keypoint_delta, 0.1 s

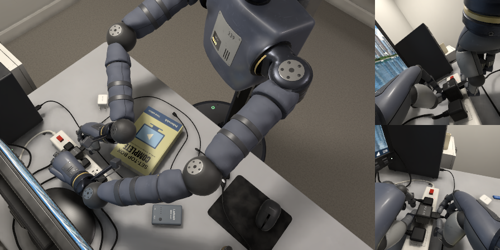R -274 984 431, -37 88 -30, -63 0 77, 2, tips 12 35 105, 18 60 108, 7 45 63, -10 43 56, -22 42 51. L -320 968 386, -37 83 42, 67 55 -50, 0, tips 25 -38 125, 16 -55 125, 6 -43 74, -10 -40 66, -21 -39 59. Base. Camera 1028, 6 88 48, 100 -7 0

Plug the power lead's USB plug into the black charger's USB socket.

R499500500504500496498500503t501496500i500503499m500499501r500500500l501499501 L499499500500500501500500501t508497498i499499500m500500500r500500500l500500500 B500500500
